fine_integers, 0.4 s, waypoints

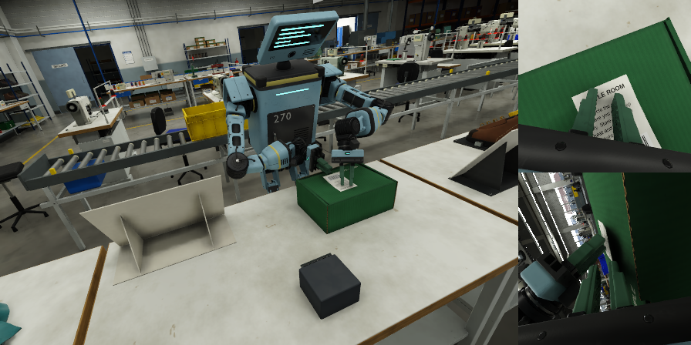R 445 -18 148, 97 12 -20, -20 0 -98, 12. L 552 -9 139, 42 -28 -86, -56 -83 0, 20. Base. Camera 1214 -535 636, -85 25 -46, 33 94 -12
44481,-1808,14848,-13951,12692,-10117,1202,55179,-930,13928,27690,-8450,7463,1966,0,0,0

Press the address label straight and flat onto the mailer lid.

38743,-1858,13624,-14271,12755,-9664,1202,55187,-928,13333,27701,-8431,7343,1955,7,-14,0
